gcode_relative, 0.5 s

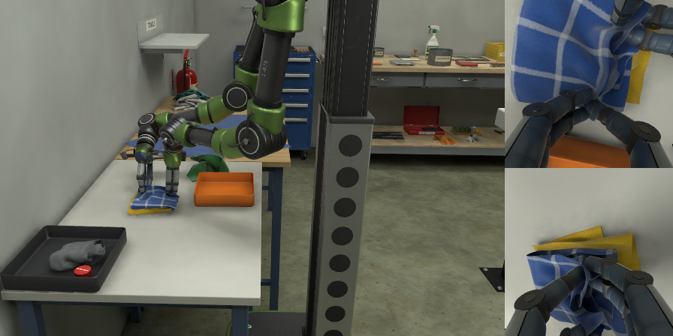R 512 -122 40, 0 43 -90, -6 -90 -43, 0, tips 0 -11 146, 12 4 147, -12 5 148. L 415 -106 50, 10 0 -100, 21 -98 2, 0, tips 0 6 144, 12 -5 146, -12 -6 146. Base. Camera 141 1305 686, 0 -93 -37, -100 -1 1

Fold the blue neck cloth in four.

T1 G91 G1 X2.3 Y-0.2 Z-1.0 A1.5 B0.1 C-0.3 S0.0
T2 G91 G1 X1.1 Y-4.9 Z-3.8 A-0.3 B-0.9 C1.0 S0.0
